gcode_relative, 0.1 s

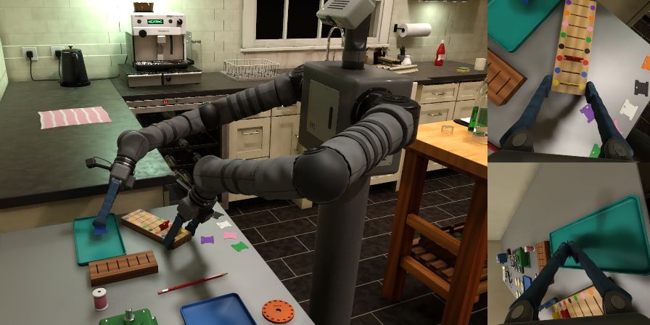R 739 -25 900, 43 62 -65, 9 -75 -66, 0. L 536 62 874, 29 -41 -86, -81 -58 0, 71. Camera 681 1078 1493, -28 -89 -37, -96 30 2

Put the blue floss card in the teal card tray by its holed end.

T1 G91 G1 X0.8 Y0.1 Z-3.8 A0.3 B0.1 C-0.4 S0.0
T2 G91 G1 X0.0 Y0.0 Z0.0 A0.0 B0.0 C0.0 S61.3
